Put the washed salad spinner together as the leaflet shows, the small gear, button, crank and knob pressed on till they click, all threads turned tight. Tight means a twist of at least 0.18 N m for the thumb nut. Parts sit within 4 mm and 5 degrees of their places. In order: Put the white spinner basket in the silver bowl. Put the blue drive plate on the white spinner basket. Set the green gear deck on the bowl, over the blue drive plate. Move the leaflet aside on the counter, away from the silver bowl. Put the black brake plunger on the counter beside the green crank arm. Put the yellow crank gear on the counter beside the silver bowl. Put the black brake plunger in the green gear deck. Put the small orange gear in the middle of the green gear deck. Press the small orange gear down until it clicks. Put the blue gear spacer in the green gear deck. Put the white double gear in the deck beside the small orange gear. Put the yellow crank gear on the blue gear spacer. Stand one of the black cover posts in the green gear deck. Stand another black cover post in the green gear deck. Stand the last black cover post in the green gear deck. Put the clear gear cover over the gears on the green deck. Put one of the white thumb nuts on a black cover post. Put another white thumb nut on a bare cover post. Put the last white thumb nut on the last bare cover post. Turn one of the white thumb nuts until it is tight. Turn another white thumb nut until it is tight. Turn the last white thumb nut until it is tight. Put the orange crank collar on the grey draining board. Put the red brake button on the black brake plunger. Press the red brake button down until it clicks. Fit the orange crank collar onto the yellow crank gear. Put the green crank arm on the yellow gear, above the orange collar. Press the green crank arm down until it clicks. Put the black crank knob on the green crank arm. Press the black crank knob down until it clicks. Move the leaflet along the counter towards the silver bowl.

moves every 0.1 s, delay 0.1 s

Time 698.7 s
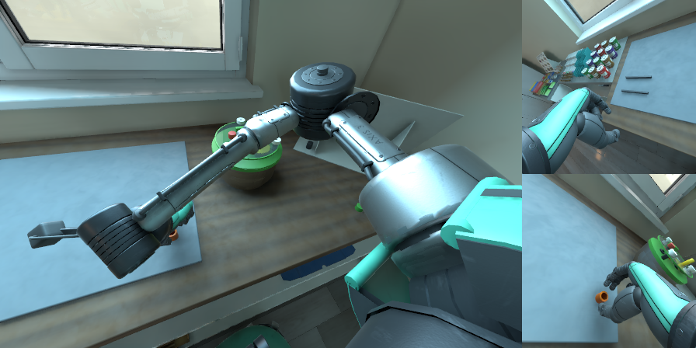C544 R459601305498600505492495600034t515522624i524571625m506572625r490540566l478539560e527529328 L368557233500600500590500457021t515478625i515428625m507457574r490460566l478461560e402561156 E465535

R500508500
hold
hold
hold
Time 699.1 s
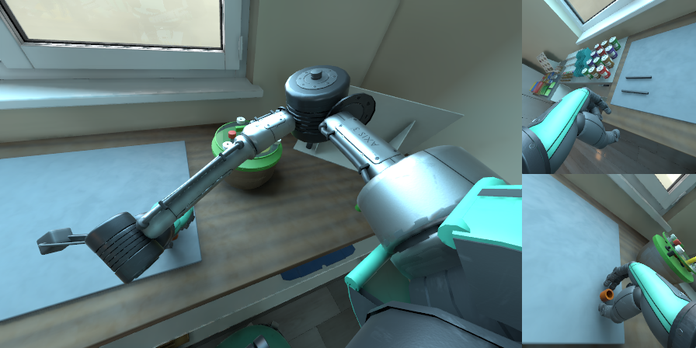C544 R459604305498600505492495600034t515523624i524571625m506572625r490540566l478539560e526530327 L368556233500600500590500457021t515478625i515428625m507457574r490460566l478461560e401561156 E465535

R501499500
R502497500t500502500i500498500m500497500
R502496500t500504500i500496500m500495500
Ri500496500
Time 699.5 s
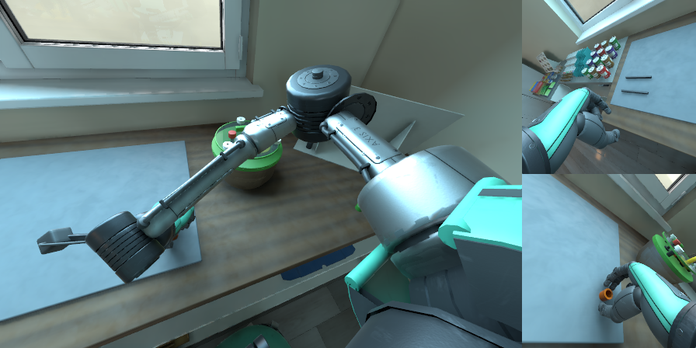C544 R460603305498600505492495600032t515524624i524570625m506570625r490540566l478539560e526530327 L368557233500600500590500457021t515478625i515428625m507457574r490460566l478461560e402561156 E465535

R500499500t500504500i500495500m500495500
Rt500503500i500495500m500495500
Rt500503500m500495500
Rt500503500i500495500m500495500
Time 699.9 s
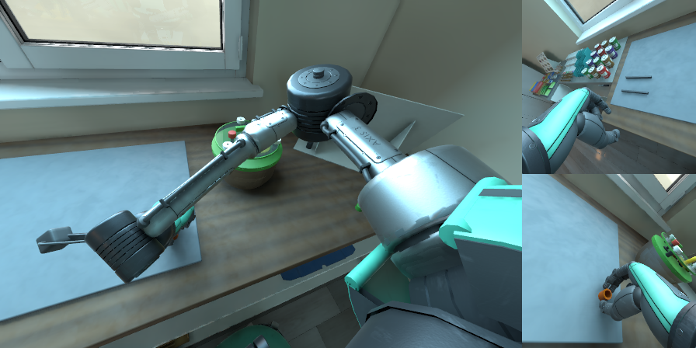C544 R460603305498600505492495600021t515528624i524564625m506564625r490540566l478539560e526529327 L368557233500600500590500457021t515478625i515428625m507457574r490460566l478461560e402561156 E465535

Rt500504500i500495500m500495500
Rt500501500i500495500m500495500
Rt500503499i500499499m500499499
Rt500509498i499497499m500497498r500500498l501500498
